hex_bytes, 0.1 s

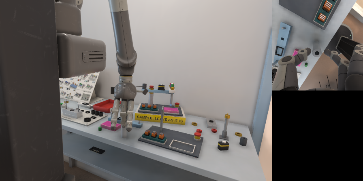R -41 301 730, 0 100 -6, -4 -6 -100, 43, tips 0 -34 176, 30 121 160, 0 32 178, -30 125 157. Base. Camera 385, 1 21 98, 100 -4 0

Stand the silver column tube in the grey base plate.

7FD802819800800800C5080080F7F98007F180E8007E07F98007F2808800800800
